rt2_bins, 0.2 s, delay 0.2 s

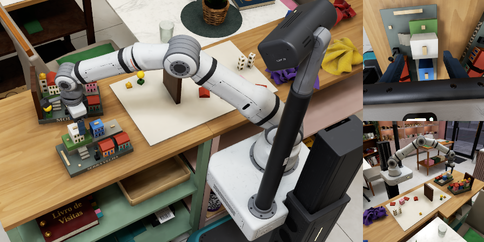R 478 526 142, 0 -1 -100, 100 1 0, 70. Base. Camera -591 812 1437, 54 -36 -76, -50 -86 5

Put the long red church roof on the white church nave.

0 118 91 129 127 128 136 93 128 128 128
